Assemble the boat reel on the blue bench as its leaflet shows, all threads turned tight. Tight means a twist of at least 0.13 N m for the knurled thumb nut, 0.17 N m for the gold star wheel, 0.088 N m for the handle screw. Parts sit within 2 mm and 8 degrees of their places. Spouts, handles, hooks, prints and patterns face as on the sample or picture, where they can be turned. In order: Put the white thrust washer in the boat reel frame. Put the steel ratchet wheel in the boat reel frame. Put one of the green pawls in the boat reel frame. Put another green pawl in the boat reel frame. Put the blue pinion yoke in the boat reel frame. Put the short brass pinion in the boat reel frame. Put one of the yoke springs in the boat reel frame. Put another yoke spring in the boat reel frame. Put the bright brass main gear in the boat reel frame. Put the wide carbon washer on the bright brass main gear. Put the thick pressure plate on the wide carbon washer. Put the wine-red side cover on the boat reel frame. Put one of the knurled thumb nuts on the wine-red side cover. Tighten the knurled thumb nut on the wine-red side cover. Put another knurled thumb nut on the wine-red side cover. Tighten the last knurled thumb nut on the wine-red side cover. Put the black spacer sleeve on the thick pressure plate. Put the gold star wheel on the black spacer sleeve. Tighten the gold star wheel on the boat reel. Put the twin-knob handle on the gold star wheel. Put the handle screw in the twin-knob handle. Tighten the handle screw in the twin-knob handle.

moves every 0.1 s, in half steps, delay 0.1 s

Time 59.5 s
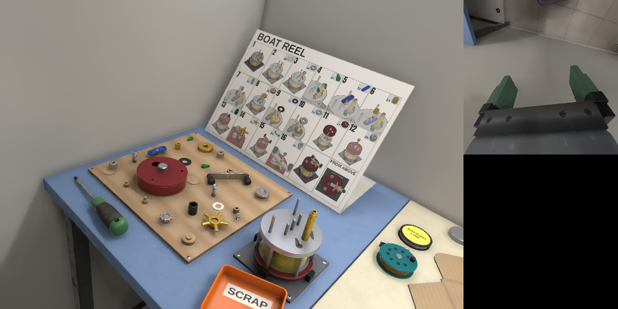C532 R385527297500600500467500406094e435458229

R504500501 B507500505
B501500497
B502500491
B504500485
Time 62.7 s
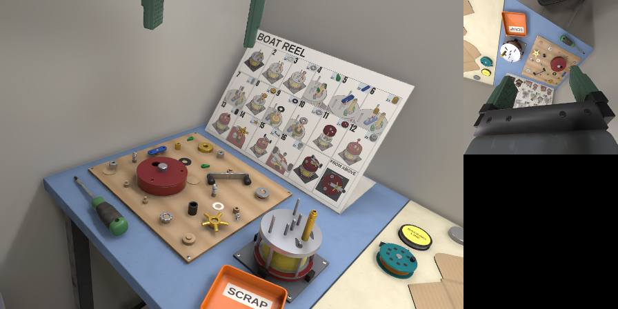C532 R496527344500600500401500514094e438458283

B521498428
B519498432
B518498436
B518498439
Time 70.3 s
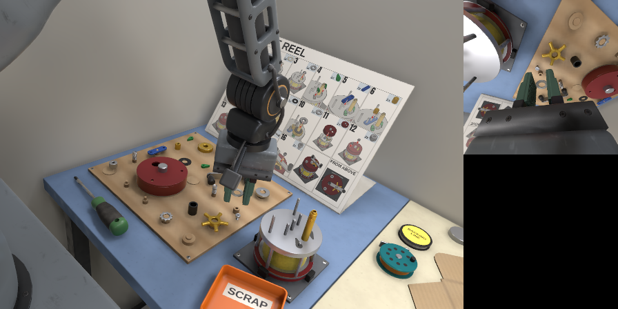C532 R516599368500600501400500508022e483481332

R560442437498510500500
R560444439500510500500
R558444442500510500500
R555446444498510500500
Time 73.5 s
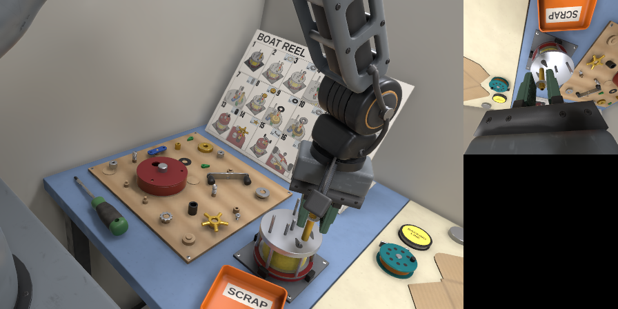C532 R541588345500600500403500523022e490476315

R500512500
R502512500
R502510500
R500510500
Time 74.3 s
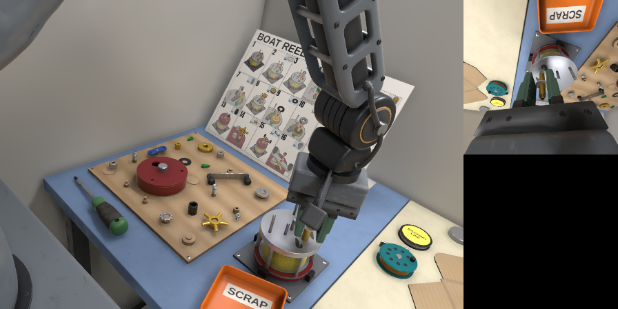C532 R541593345500600501403500523022e493478317

R500510500
R500512500
R500510500
R500510500
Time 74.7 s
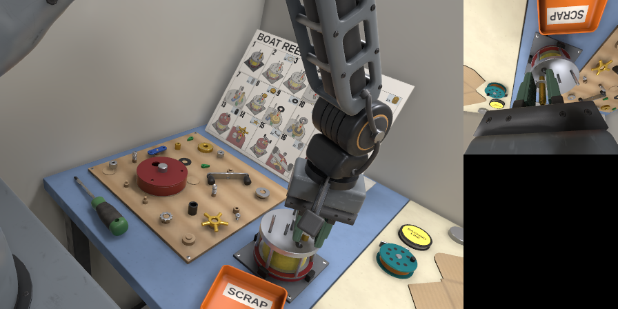C532 R541595345500600500403500523022e494480317

R500510500
R500512500
R502510500
R502508500
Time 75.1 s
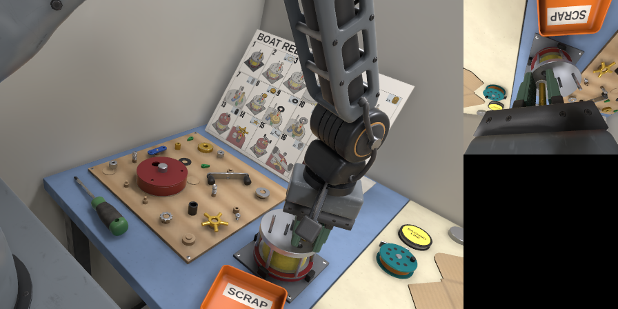C532 R540598345500600500403499523022e495481318

R500506500
R500506500
hold
hold
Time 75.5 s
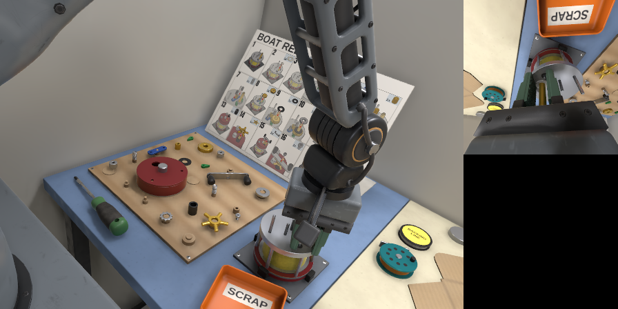C532 R541599345500600500403500523022e496482318

R500502500500500500510
R500502500500500500503
hold
hold
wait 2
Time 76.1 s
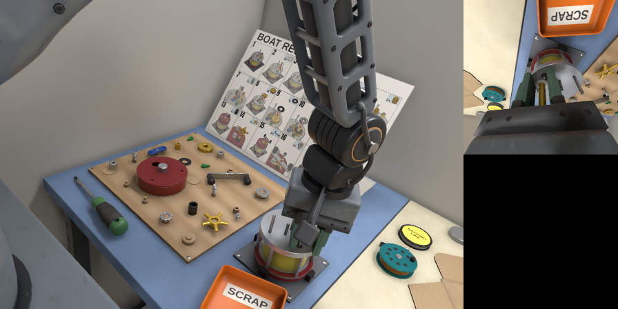C532 R540599345500600500403500523024e496482318

hold
R502492500
R502478500
R500456500
R498436500
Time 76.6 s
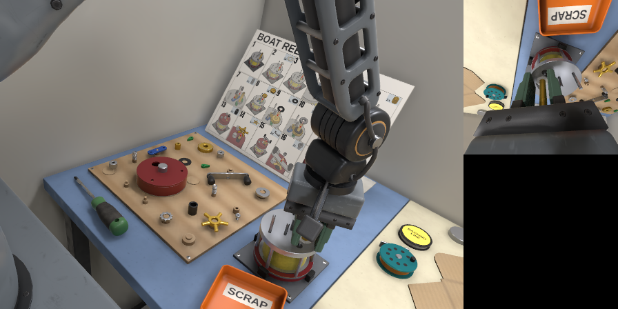C532 R541596345500600500403500523025e495481318

R498424500
R494422501498496500500
R475444508498486500500
R455474517500476500510
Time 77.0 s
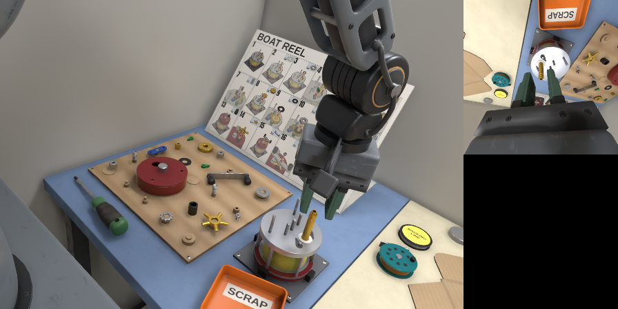C532 R540580345500600500402500521025e487473314

R443506521500468500500
R437526522500464500500
R436534525500464500500
R436536525500464500500
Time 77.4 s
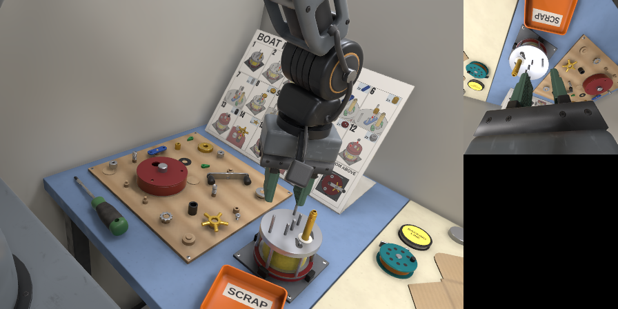C532 R528581349500600500400500500035e480469314

R436536525500464502500
R435536523500464502500
R435534523500464500500
R436534525502464500500
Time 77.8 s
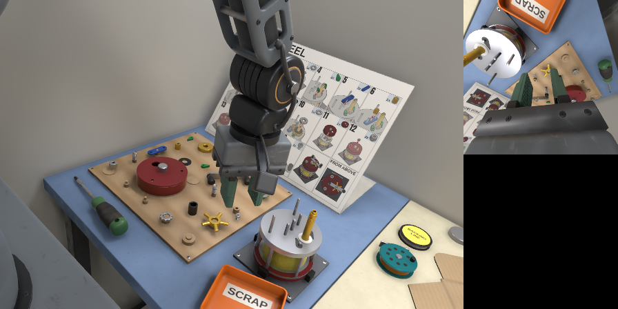C532 R514589354500600500404500472035e478470320

R436534525502464500500
R435536523500464500500
R435534523500464502500
R439532522500466502500
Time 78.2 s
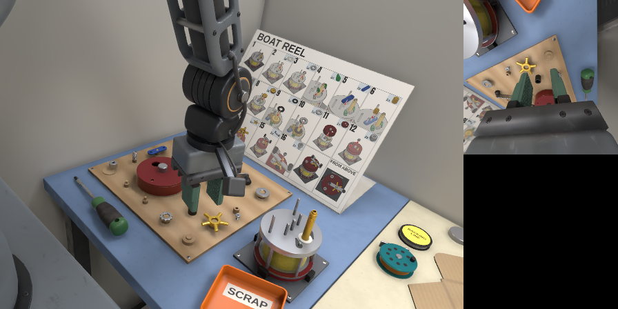C532 R498597360500600500417500444035e474472326

R451534519500472500500
R462536515500480500500
R477530509500488500500
R490520502
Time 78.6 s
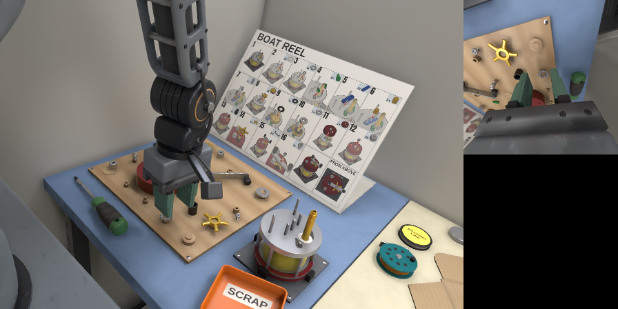C532 R488605363500600500430500429035e472476334

R498510500
R500504500
hold
hold
hold
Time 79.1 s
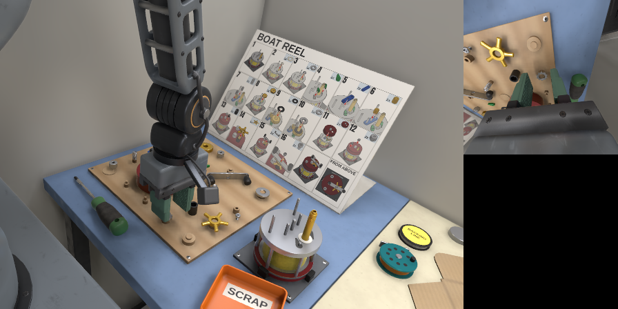C532 R487607364500600500430500428035e472478336

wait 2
R500504500500498500500
R500510500
R502516500
R502520500
R500520500
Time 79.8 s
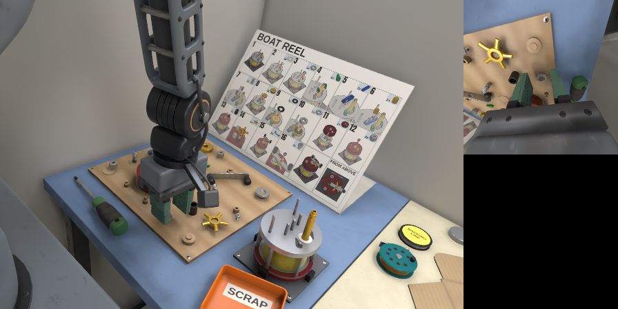C532 R487609364500600500431500428035e473479338

R500518500
R500512500
R500506502
hold
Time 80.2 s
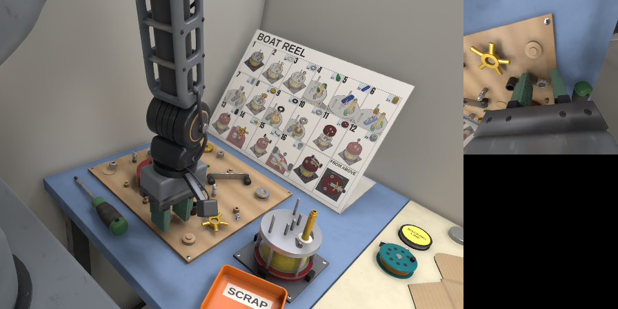C532 R487613364500600500431500428035e474482340

R500502500
R500500498500500502483
hold
R500500500
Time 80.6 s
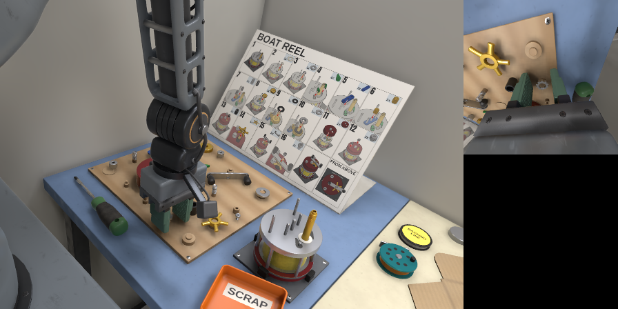C532 R487613364500600500431500428035e475482340

hold
hold
hold
hold
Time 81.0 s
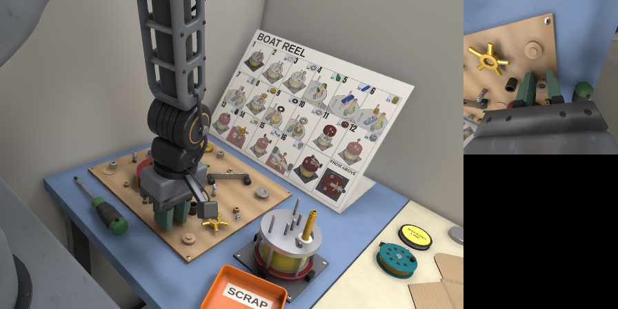C532 R487613364499600500431500428022e475482340

hold
R500490500
R502478500
R509462496500504500500
R521450491500512500500
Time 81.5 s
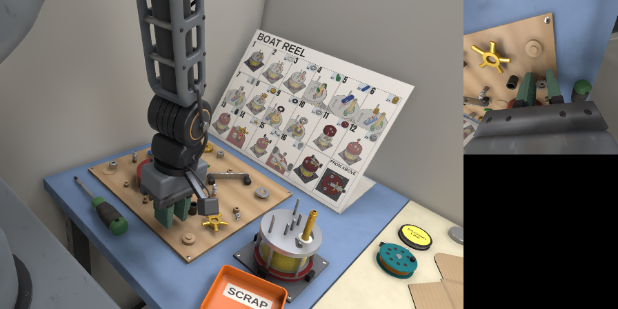C532 R487611364499600500431500428022e474481339

R538452485500522500500
R553458480500530500500
R561462478500532500500
R563464478500534498500
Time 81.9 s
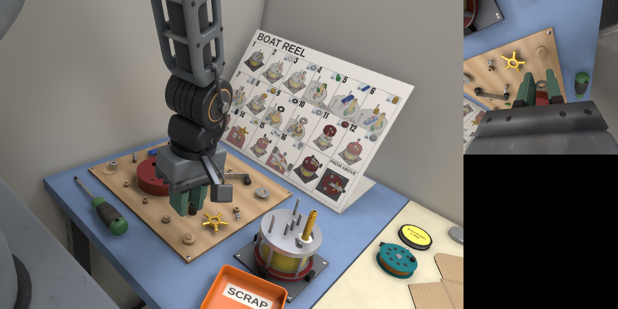C532 R495601361499600500421500439022e474474330

R563464478500536498500
R560462476498534500500
R560462476498534500500
R561464478500534500500
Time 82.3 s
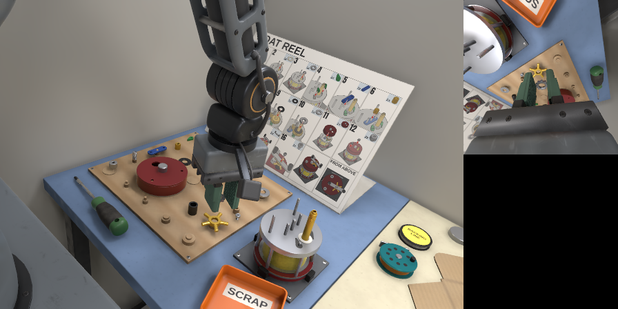C532 R509593356500600500408500462022e477471322

R561464478500534500500
R563462478500536500500
R563462478500534500500
R561464478500534498500
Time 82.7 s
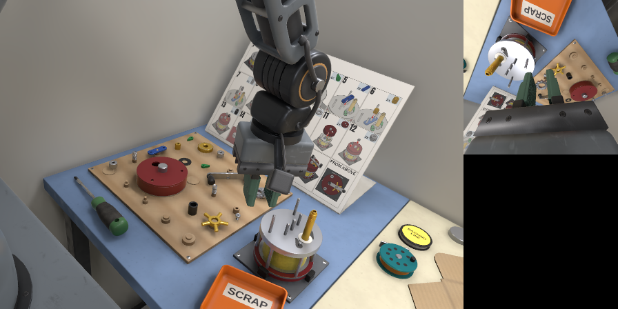C532 R522584351499600500401499488022e479470316

R559466478498534498500
R555470479498532500500
R545488483500526500500
R534506488500518500500
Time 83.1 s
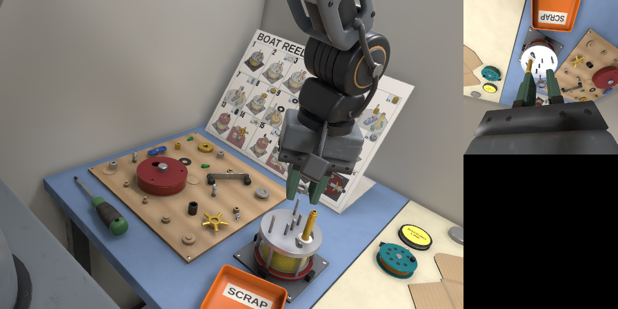C532 R536577346500600500401500514022e482470313

R519516494500510500500
R505518497
R500512500
hold
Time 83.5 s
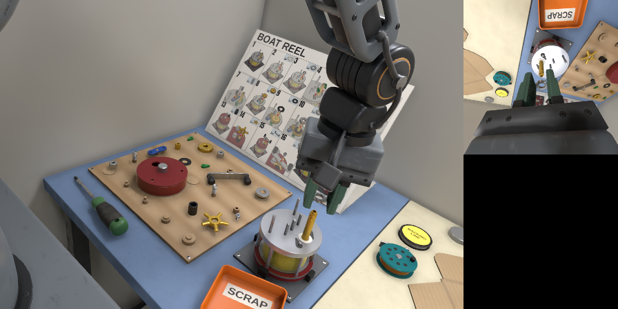C532 R540579344500600500403500523022e486472313

R500500500
hold
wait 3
R500502500
R500506500
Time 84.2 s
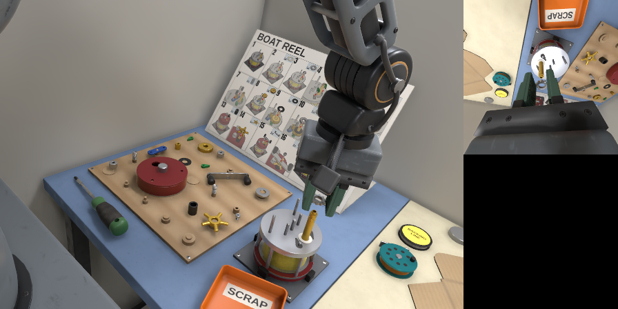C532 R540580344500600500403500522022e486472313

R502508500
R502510500500502500500
R500510500
R500510500
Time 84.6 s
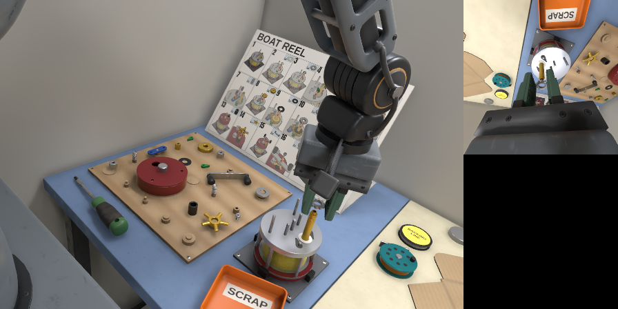C532 R541582344500600500403500523022e487473313

R500510500
R500512500
R500512500
R500510500
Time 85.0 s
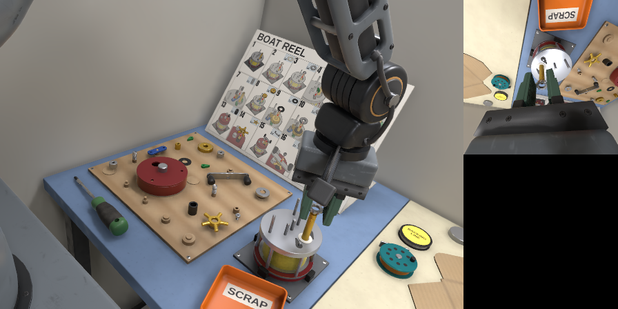C532 R540584344500600500403500523022e488474314

R500510500
R500510500
R500510500
R500512500
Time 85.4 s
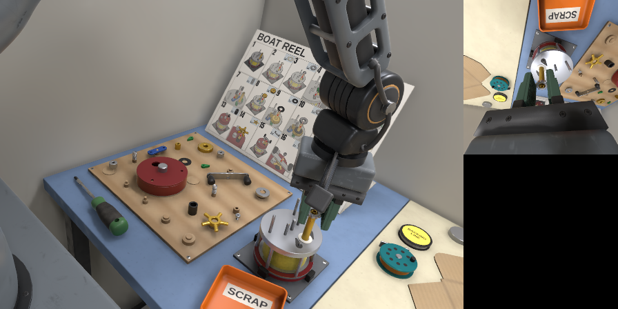C532 R540587344500600500403500523022e489475315

R500512500
R500510500
R500510500
R500510500
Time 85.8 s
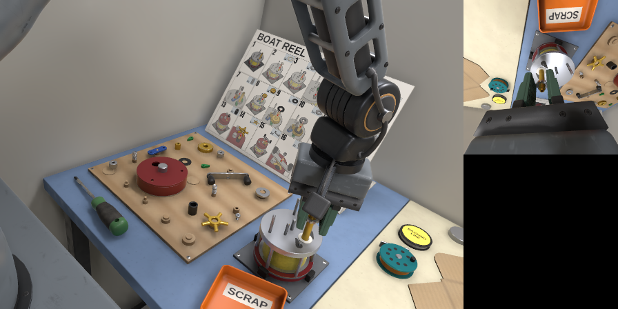C532 R540589344500600500403500523022e491476315

R500512500
R500512500
R500510500
R500510500
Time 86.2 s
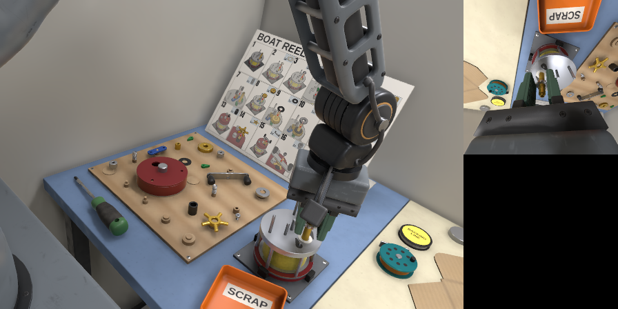C532 R540592344500600500403500523022e492477316

R500510500
R500510500
R500512500
R500512500
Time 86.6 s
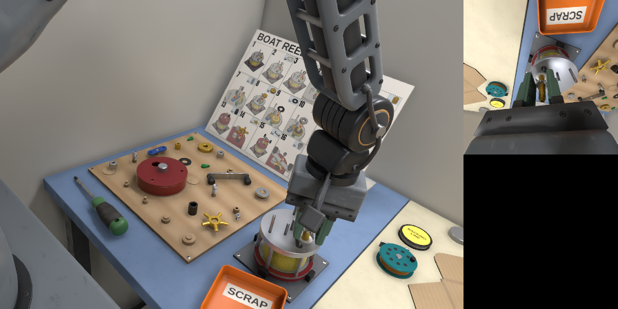C532 R540594344500600500403500523022e493479317

R500510500
R500510500
R500510500
R500510500
